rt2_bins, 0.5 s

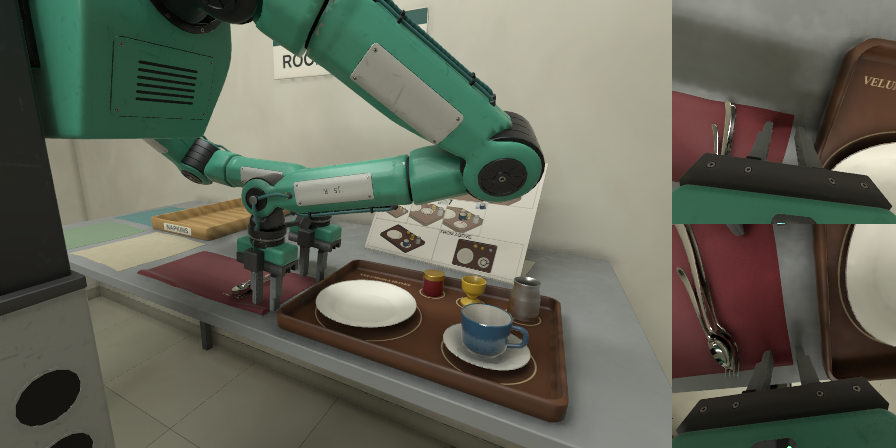R 209 -143 21, 0 8 -100, 0 -100 -8, 33. L 362 -147 23, -1 9 -100, 0 -100 -9, 33. Base. Camera -258 -571 335, 84 49 -25, 50 -86 0

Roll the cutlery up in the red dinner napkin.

0 128 128 120 128 128 126 179 128 128 120 128 128 128 179 128 128 128
